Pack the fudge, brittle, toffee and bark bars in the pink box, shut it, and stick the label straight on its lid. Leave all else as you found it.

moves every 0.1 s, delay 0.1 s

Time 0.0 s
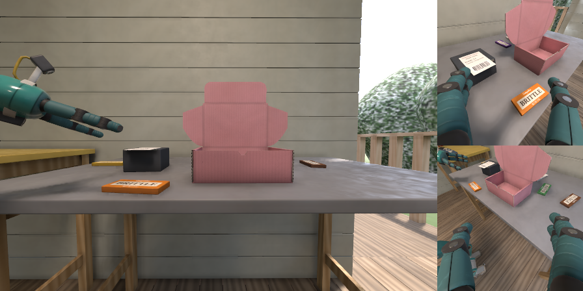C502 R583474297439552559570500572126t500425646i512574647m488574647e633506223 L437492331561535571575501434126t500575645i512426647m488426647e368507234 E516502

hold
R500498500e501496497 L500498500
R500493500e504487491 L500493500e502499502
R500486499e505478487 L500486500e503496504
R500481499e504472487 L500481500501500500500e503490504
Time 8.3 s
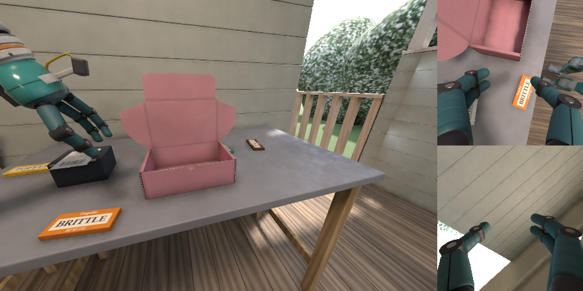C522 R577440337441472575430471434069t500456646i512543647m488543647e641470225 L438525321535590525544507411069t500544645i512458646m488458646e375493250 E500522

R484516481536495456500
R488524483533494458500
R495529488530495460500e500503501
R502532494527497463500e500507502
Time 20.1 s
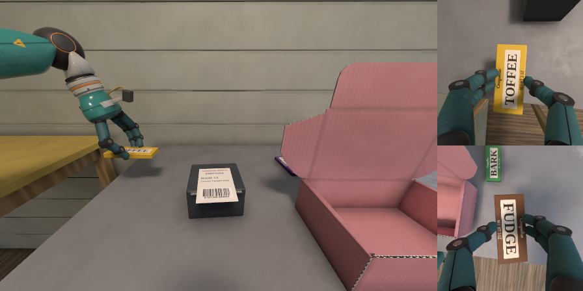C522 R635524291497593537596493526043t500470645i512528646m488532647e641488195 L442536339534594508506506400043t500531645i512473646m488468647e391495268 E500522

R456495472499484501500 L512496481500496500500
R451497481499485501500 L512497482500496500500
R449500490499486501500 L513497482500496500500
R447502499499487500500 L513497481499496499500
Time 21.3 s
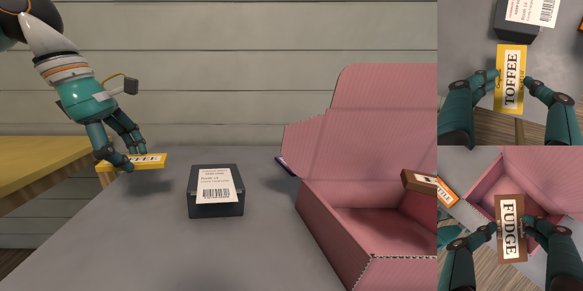C522 R576525289479593530571493570043t500470645i512528646m488532647e642478219 L458532317532594513521506402043t500531645i512473646m488468647e386497261 E500522

R452504509500491501500 L511497483500497499500
R449504506501490500500 L512496482500496499500
R447506505501490500500 L513498481499496500500e504506500
R451504506500491500500 L512497483500497500500
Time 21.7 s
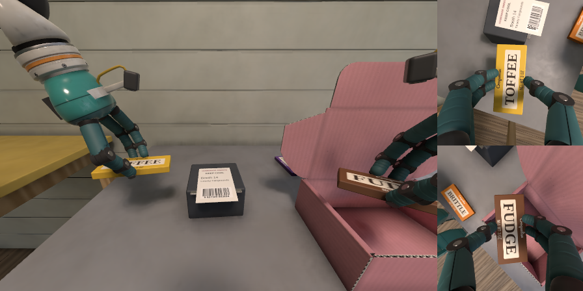C522 R552527293475593526559493580043t500470645i512528646m488532647e629494247 L463530308531594515527506404043t500531645i512473646m488468647e386499261 E500522

R470502504500495500500 L507498490
L502500496
R500500499
hold
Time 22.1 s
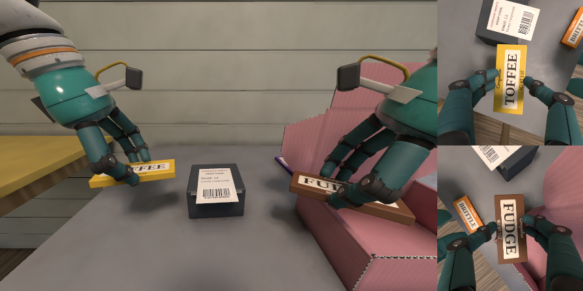C522 R542528294473593525554493584043t500470645i512528646m488532647e623498254 L466530304531594515529506405043t500531645i512473646m488468647e387500261 E500522

hold
hold
B500499500
B499496501
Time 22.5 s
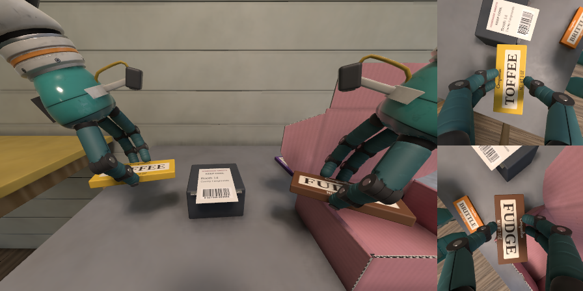C522 R542528294473593525554493584043t500470645i512528646m488532647e624498253 L466530305531594515529506405043t500531645i512473646m488468647e387500261 E500522

B498493502
B497490503
L501499499500499500500 B497486504
B496482505
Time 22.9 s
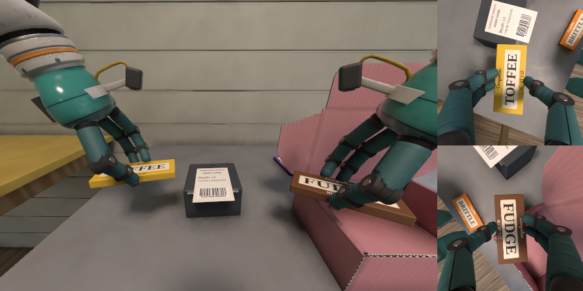C522 R542528294473593525554493584043t500470645i512528646m488532647e624498253 L466530305531594515529506405043t500531645i512473646m488468647e387500261 E500522

B495479505
L501500500 B495477506
B494474507
B493471508
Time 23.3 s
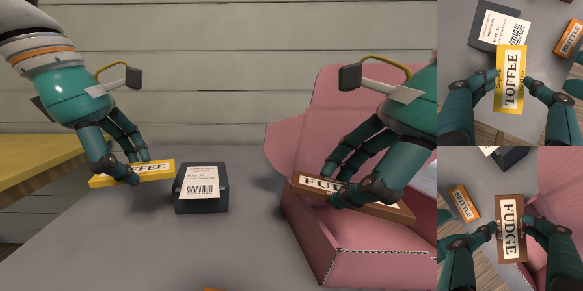C522 R542528294473593525554493584043t500470645i512528646m488532647e625498253 L466530304531594516530506405043t500531645i512473646m488468647e388500260 E500522

B493469509
B493467510
B492465510
B492464510
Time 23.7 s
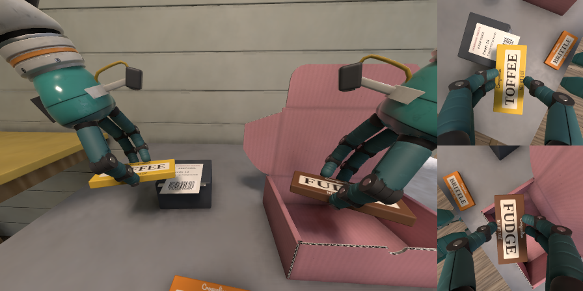C522 R542528294473593525554493584043t500470645i512528646m488532647e625498253 L466530304531594515530506405043t500531645i512473646m488468647e388500260 E500522

B491463510
B491462510
B491462511
B492462511
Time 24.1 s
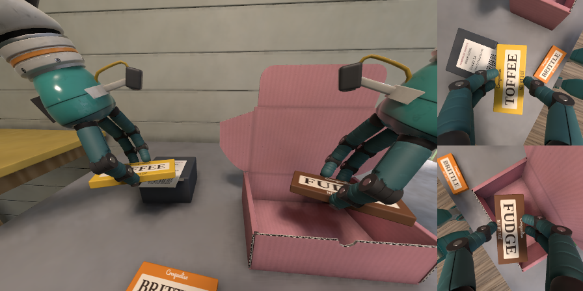C522 R542528294473593525554493584043t500470645i512528646m488532647e625498254 L466530304531594516530506405043t500531645i512473646m488468647e388500260 E500522

B492462511
B492462511
B491463510
B491464510
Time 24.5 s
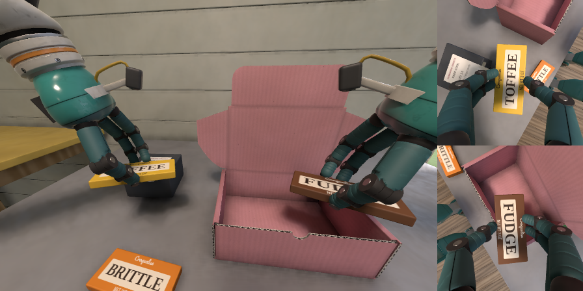C522 R542529294473593525554493584043t500470645i512528646m488532647e625498253 L466530304531594515530506405043t500531645i512473646m488468647e388500260 E500522

B492466509
B493468509
B494470508
Lm500525492 B494473508
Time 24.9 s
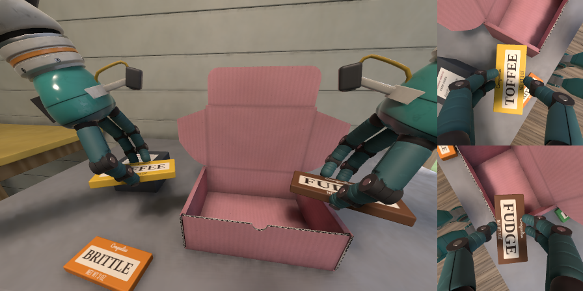C522 R542529294473593525554493584043t500470645i512528646m488532647e623498253 L466530304531594516530506405043t500531645i512473646m488468647e386500261 E500522

B494476507
B495478506
B496481505
B496484504
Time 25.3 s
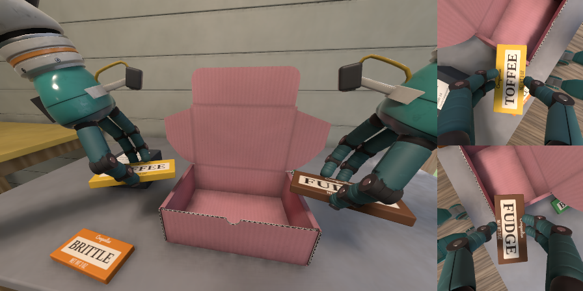C522 R542528294473593525554493584043t500470645i512528646m488532647e623498254 L466530304531594516530506405043t500531645i512473646m488468647e386500261 E500522

B497488504
B498492503
B499495501
hold
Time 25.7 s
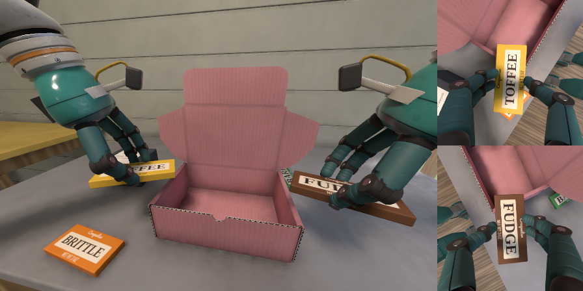C522 R542529294473593525554493584043t500470645i512528646m488532647e624498253 L466530304531594516530506405043t500531645i512473646m488468647e387500261 E500522

hold
hold
R478501502500495500500t500526491m500475492 L486497507500498500500
R457503506500490500500 L473495515500496500500
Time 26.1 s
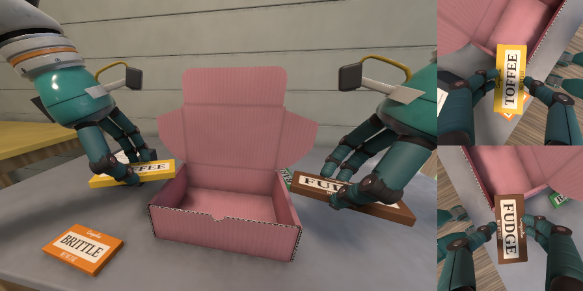C522 R541529294473593525554493584043t500470645i512528646m488532647e621499256 L466530305531594516530506405043t500531645i512473646m488468647e385499260 E500522

R449504510500489500500 L467495518500495500500
R450505513500488500500 L466495519500494500500
R455506517500487500500 L468494518500495500500
R460509522500486501500 L469494517500495500500
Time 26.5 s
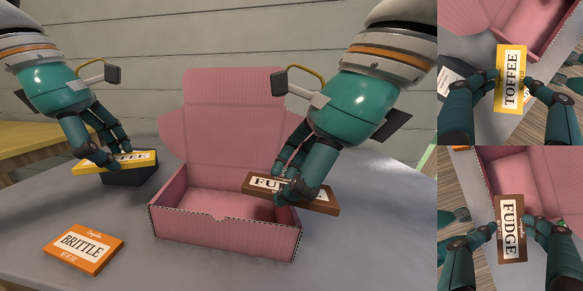C522 R519531299469593519537494593043t500470645i512528646m488532647e603502271 L451527313530594518538506408043t500531645i512473646m488468647e380495255 E500522

R464512527500485501500 L468494517500495500500
R470513527500485500500 L469495517501495500500
R483508517501491500500 L482497511
R495503506 L494499503
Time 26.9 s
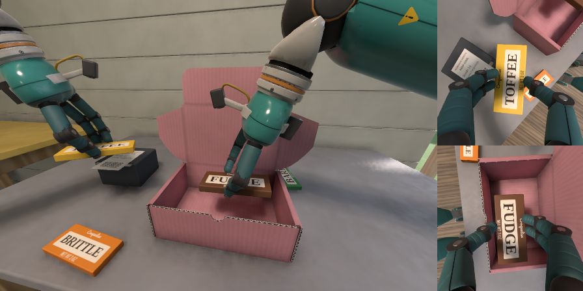C522 R505535308466593512519494598043t500470645i512528646m488532647e592503277 L439525319529594520544506410043t500531645i512473646m488468647e377492253 E500522

L500499499500499501500
L501499499
L500500500500500500500
L500500500
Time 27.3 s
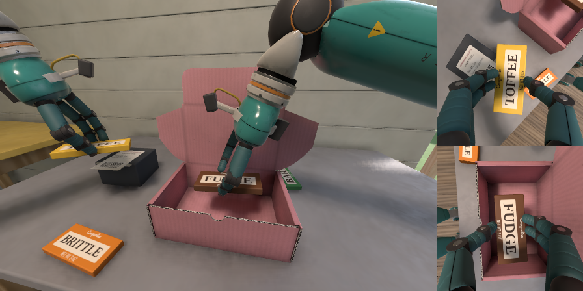C522 R504536310466593512516493598043t500470645i512528646m488532647e591503278 L437525320528594521545506411043t500531645i512473646m488468647e376491253 E500522

R500501501 Lt500474492
R500512506
R500524512500501500500
R500530511e497516493
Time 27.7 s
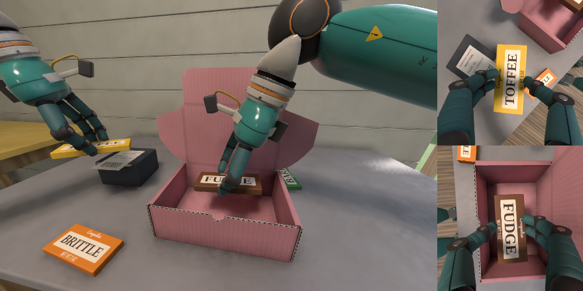C522 R504540312466593512517493598043t500470645i512528646m488532647e591505277 L437525320528594521545506411043t500531645i512473646m488468647e376491253 E500522

R500530506
R500530502
R500528500 L500499500
R500523499500500501500
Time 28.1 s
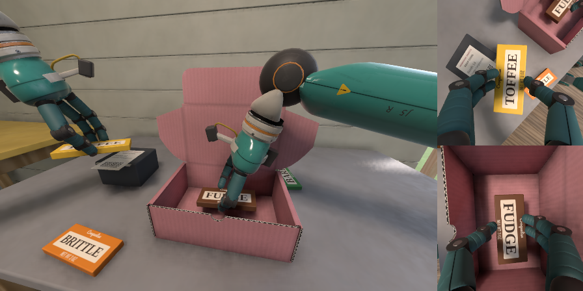C522 R504553314466593512517493598043t500470645i512528646m488532647e590511274 L437525320528594521545506411043t500531645i512473646m488468647e376491253 E500522

R501516500
R501508500
hold
hold
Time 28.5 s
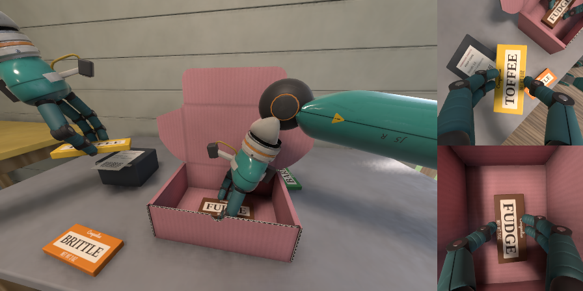C522 R504558315464593513517493598043t500470645i512528646m488532647e590513272 L437525320528594521545506411043t500531645i512473646m488468647e376491253 E500522

hold
R500502500t500520495i500484496m500481495
R500501500t500507499i500494499m500493499 L504498500500501500500
R500500500t500499500i500501500m500501500 L522492500500506500500
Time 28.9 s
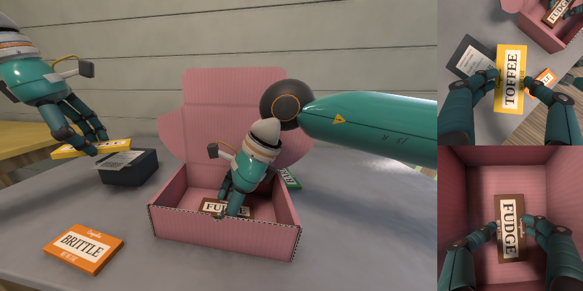C522 R504558314464593513517493598044t500469645i512528646m488532647e590513272 L438525320528594520545506411043t500531645i512473646m488468647e376491253 E500522

R501497500t500498500i500503500m500502500 L541486499500511500500
R501483500t500497500i500504500m500503500 L550483498500513500500e528502532
R500465500t500496500i500505500m500504500 L552483497500513500500
R500456500t500495500i500507500 L552485495500513500500
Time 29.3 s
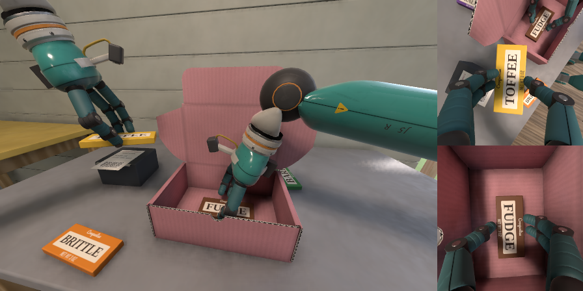C522 R504551314465593513517493598051t500466645i512531646m488536647e591509274 L458518319531594515527506404043t500531645i512473646m488468647e387492266 E500522

R501457497500501499500i500506500m500502499 L550490492500512500500
R509463486499505499500e508488502 L546503485500508500500
R519471474499509500500e518495493 L542515478500504500500
R529479467500512500500t500499500e528498486 L537525476500503499500
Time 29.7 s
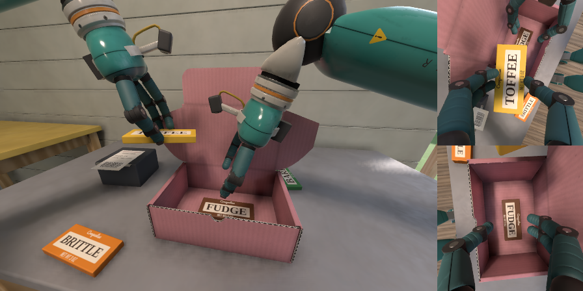C522 R508534308466593515524494597058t500462645i512537646m488538646e595503275 L479519313533594511515506401043t500531645i512473646m488468647e400493274 E500522

R536484466500514500500 L534531479500504499500
R541486473500514500500 L534531489500509500500
R546486481500513500500 L535526499500515500500
R549487486500513501500 L534522506500518500500
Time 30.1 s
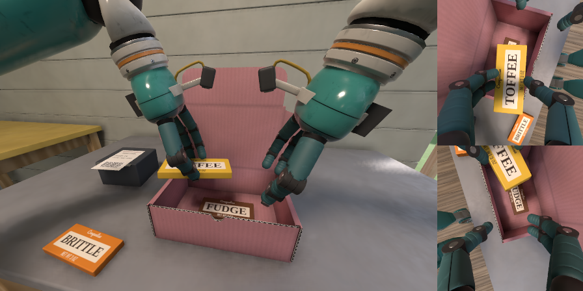C522 R526527297469593522544493590059t500462645i512537646m488538646e611501266 L494532308534594506501506400043t500531645i512473646m488468647e409501277 E500522

R550488489501513501500 L530519509500518500500
R550490495501512501500 L517511506500511500500
R550492501500512500500e534483459 L505504502
R549495510500513500500e527484462
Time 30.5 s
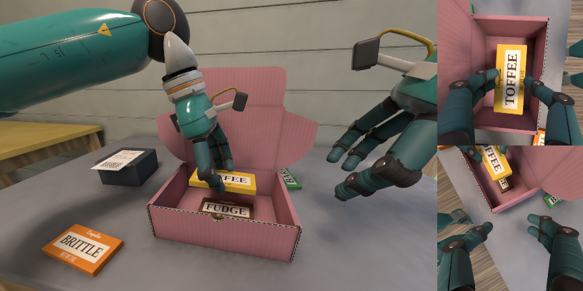C522 R548523295473592529560493579059t500462645i512537646m488538646e628493248 L503537310534594500484506401043t500531645i512473646m488468647e417501280 E500522

R548498518501513501500e521485466
R545501525501512501500
R542503530501511500500
R541504533501510500500
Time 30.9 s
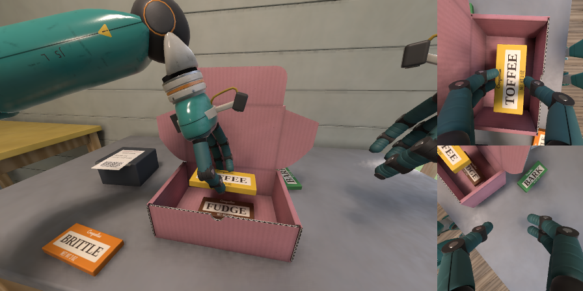C522 R568522305478591535574493567059t500462645i512537646m488538646e635488237 L502537310535594500484506401043t500531645i512473646m488468647e417501280 E500522

R540505534501510500500
R540505534501511501500
R537505531501510501500
R523503519501506500500
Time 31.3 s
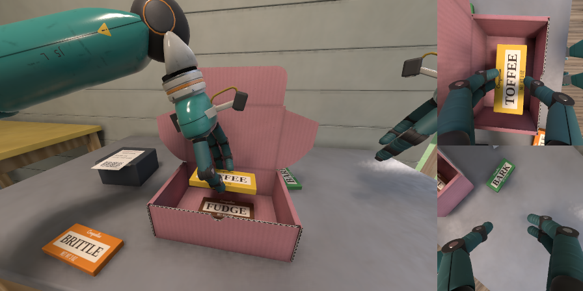C522 R584524318481591538582493556059t500462645i512537646m488538646e636487236 L502537310535594500484506401043t500531645i512473646m488468647e417501280 E500522

R508501506
R500500500 L500499500
hold
hold
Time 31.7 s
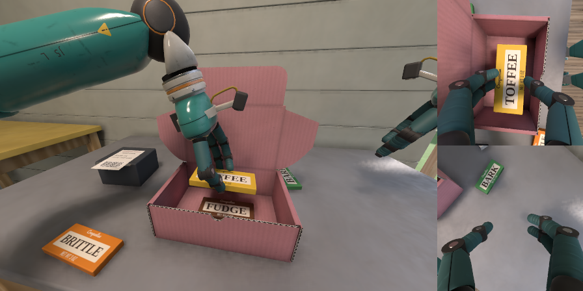C522 R588525322483590539584493553059t500462645i512537646m488538646e636487236 L502537310535594500484506401043t500531645i512473646m488468647e417501280 E500522

hold
L502511505500501500500
L503522510500502500500
L502527508500502500500e506513495
L502526505
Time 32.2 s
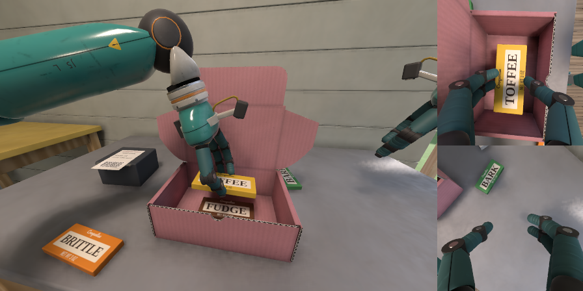C522 R588525321483590539584493553059t500462645i512537646m488538646e636487236 L503543313535594499482506402043t500531645i512473646m488468647e419504279 E500522

L501525502
L500524500500500500500
L500519500
L500513500
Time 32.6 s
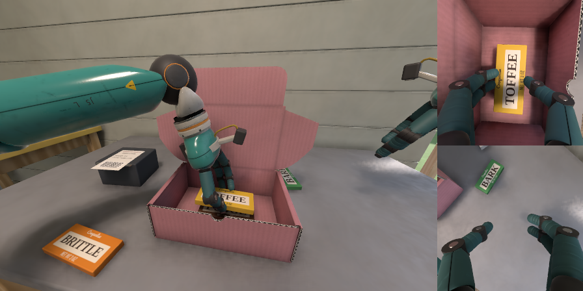C522 R588525321483590539584493553059t500462645i512537646m488538646e636488236 L504554313535594499482506402043t500531645i512473646m488468647e419509277 E500522

L500507500
hold
hold
R496502509498504500500t500496500i500505500m500504500 Lt500480495i500515496m500519494
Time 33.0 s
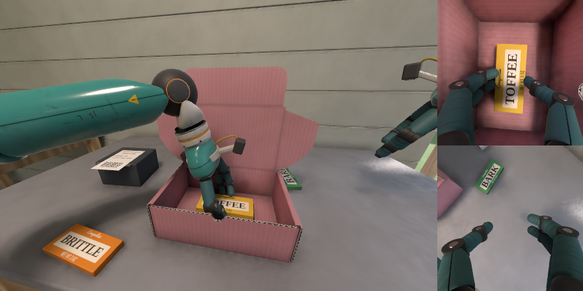C522 R588525322483590539584493553059t500462645i512537646m488538646e636488236 L504557314535594499482506402043t500531645i512473646m488468647e419510276 E500522

R492504517496507499500t500494500i500506500m500505500 Lt500493499i500505499m500507499
R490504520494508499500 Lt500501500i500499500m500499500
R490503520494509499500 L499498500t500502500i500497500m500498500
R490503520495509499500 L500483500t500503500i500496501m500497500
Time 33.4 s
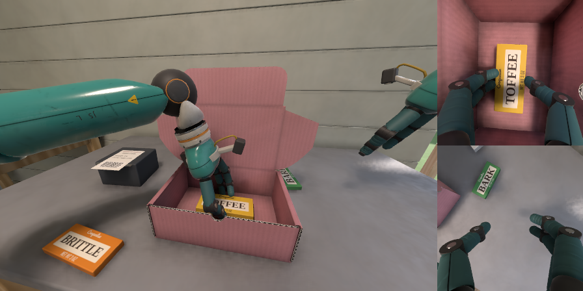C522 R584527328487593534589496545069t500456645i512542646m488542646e630491248 L504557313535594499482506402046t500533645i512473646m488467647e419509276 E500522

R490503519495508499500 L500466500t500503500i500495501m500496500
R490503519495508498500 L500457499t500504500i500492500
R490504519495508498500 L496458497500499500500i500493500e498484507
R489504520495508499500 L483466489500494500500t500502500
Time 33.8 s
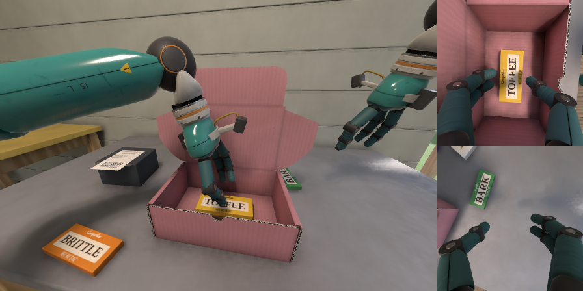C522 R580528336493596528594497534069t500456645i512542646m488543646e621492260 L503542313535594500482506402055t500537645i512466647m488463647e418502280 E500522

R488504519495508499500 L469476479500490500500
R487505518495509499500 L459486477499491500500t500501500
R485506518496509499500 L455492480499494500500
R484508518496508499500 L453498486499500501500
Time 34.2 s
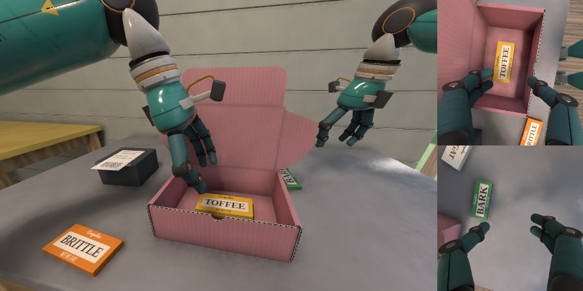C522 R575531345497598521598498522069t500456645i512542646m488543646e611492270 L489533305535594504494506400058t500538645i512463647m488463647e402501273 E500522

R483508517496508499500 L451502491500505501500
R481509514496508499500 L450503495500507501500e463496472
R480510511497507499500 L450504495499508501500
R480511509498506500500 L450504495499508501500
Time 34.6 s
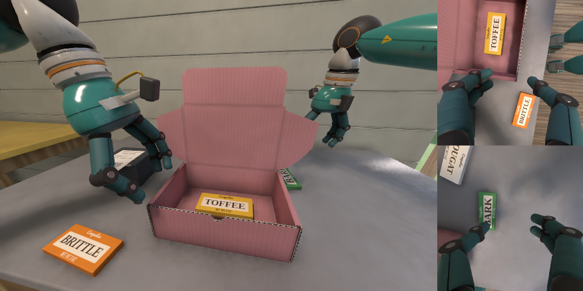C522 R567535351501599514600498510069t500456645i512542646m488543646e599491278 L468533301534594502488506401058t500538645i512463647m488463647e385498261 E500522

R480510507499505500500 L451504496500508501500
R479511505500504500500 L452507495500508501500
R479511503500504500500e482508505 L454512494499507500500
R479512501500504500500 L461520493499504500500
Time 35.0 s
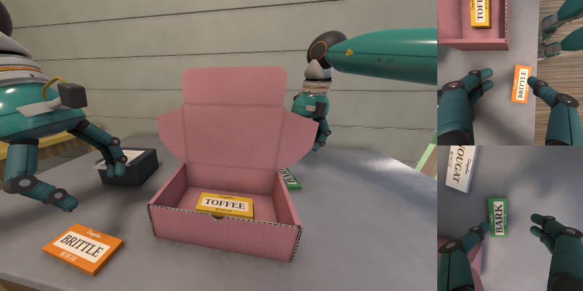C522 R558539354502599513600498502069t500456645i512542646m488543646e591494282 L446536299533594498476506403058t500538645i512463647m488463647e373493247 E500522

R481511500500503500500 L469524493500502501500
R489507500 L482517496
hold
hold
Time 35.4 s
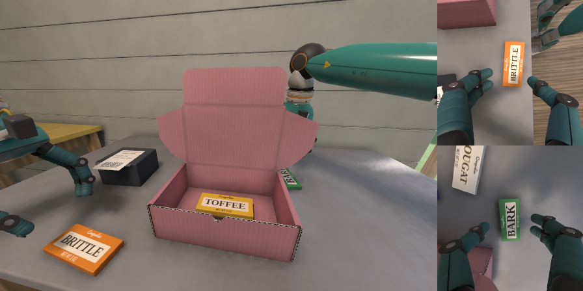C522 R551543354502599512600498499069t500456645i512542646m488543646e587495282 L435543296533594497473506404058t500538645i512463647m488463647e370493240 E500522

R500501500
hold
hold
R500515501 L506515497500501500500t500506501i500494500m500494500
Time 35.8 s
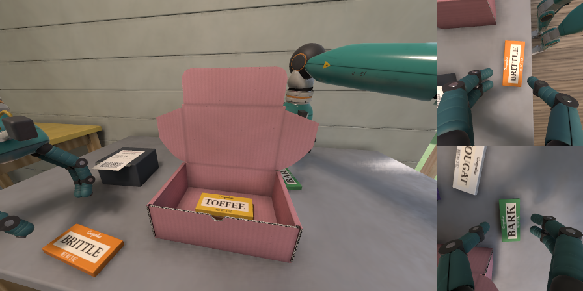C522 R551543354502599512600498499069t500456645i512542646m488543646e587495282 L435543297533594496473506404058t500538645i512463647m488463647e370493240 E500522

R501529502 L512529495
R501534502 L513534496500501500500t500504500
R501529502 L511530497
R500526500 L509525497
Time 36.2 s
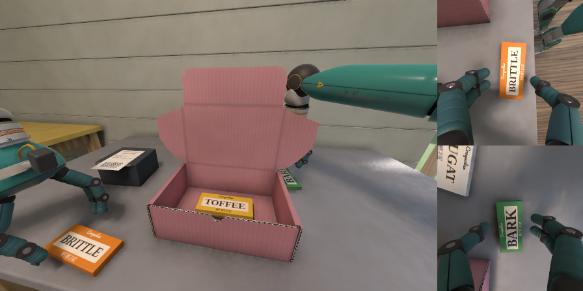C522 R552556355502599512600498499070t500456645i512542646m488543646e585500281 L440556295533594496471506404069t500543646i512458647m488457647e373501240 E500522

R500520499 L507519497
R500510500 L505511499
hold
Rm500500501
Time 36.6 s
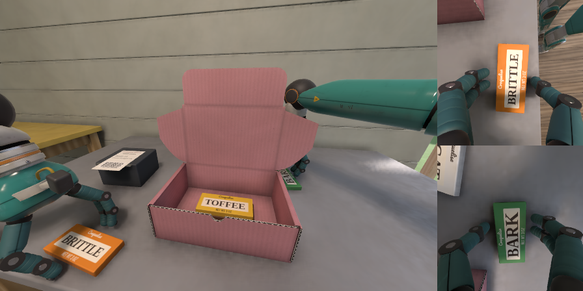C522 R551560355502599513600498499070t500456645i512542646m488543646e584502281 L442561294532595496471505404069t500543645i512457647m488457647e374503241 E500522

Lt500501501
Rt500505500i500495500m500495501 Lt500496501i500504500m500504500
R501504500t500512500i500488500m500487501 L501503499t500488501i500512500m500512500
R501503500i500488501 Lt500488500
